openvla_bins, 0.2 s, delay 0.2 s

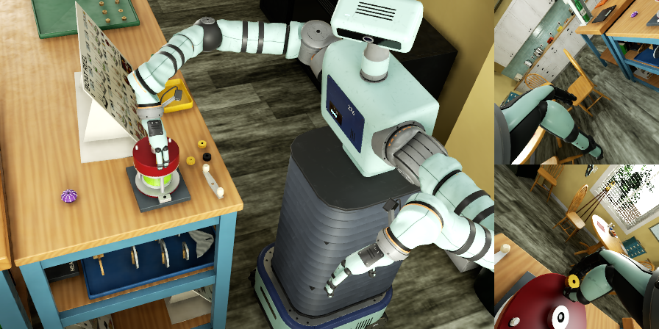R -218 -12 1411, -7 68 73, 25 72 -64, 21, tips 13 23 104, 20 56 105, 5 57 105. L 205 230 1098, -7 68 73, 92 -24 32, 81, tips 13 10 103, 18 -89 104, 3 -90 105. Base. Camera 1188, 8 -68 -73

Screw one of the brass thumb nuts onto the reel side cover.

129 128 128 121 190 194 2 129 132 126 127 126 127 127 126 126 128 128 128 128 128 128 255 128 128 128 128 128 128 128 128 128 128 128 128
